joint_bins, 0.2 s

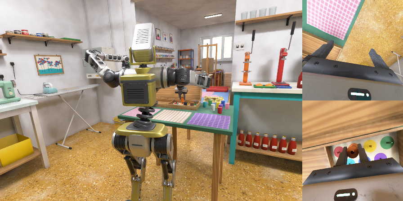R joints 75 32 -79 78 -125 78 61, 607 -192 61, 41 -10 -91, -23 -97 0, 31. L joints -34 130 42 104 121 -83 38, 413 280 243, 0 0 -100, 0 100 0, 110. Torso joints 364. Base. Camera -854 -284 399, 94 26 -23, 26 -97 -5

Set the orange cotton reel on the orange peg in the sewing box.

127 128 127 128 127 127 128 59 128 128 128 128 128 128 128 255 128 128 128 128
